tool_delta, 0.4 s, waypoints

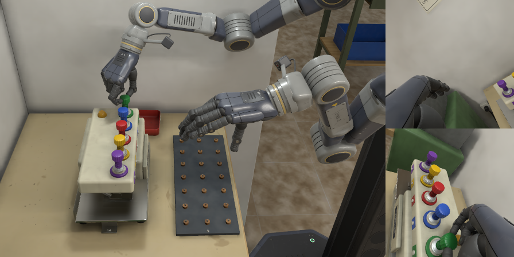R -164 673 973, -1 100 0, -54 0 -84, 11, tips 17 28 106, 17 65 108, 7 44 66, -10 41 59, -21 41 54. L 54 523 642, -47 88 -7, 87 47 13, 96, tips 15 12 123, 21 -106 124, 4 -106 125, -13 -107 122, -28 -104 102. Base. Camera 1661, 2 62 79, 100 -4 0

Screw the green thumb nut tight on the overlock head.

R501500500500500517489t501505498i501493497m500501498r500501498l500500498 L500500500500500500500 B500500500
